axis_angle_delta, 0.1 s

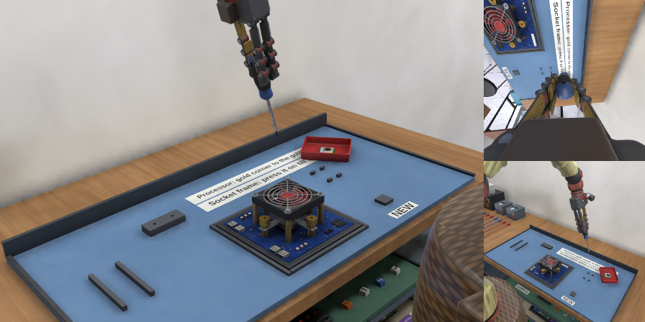R 664 71 256, 11 -28 -95, 98 20 6, 31. Camera -304 622 596, 80 -41 -43, -48 -88 -4

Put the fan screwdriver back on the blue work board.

position: 0.7 0.7 -3.5; rotation: -0.49 0.10 0.87 11.0; gripper: 2.2
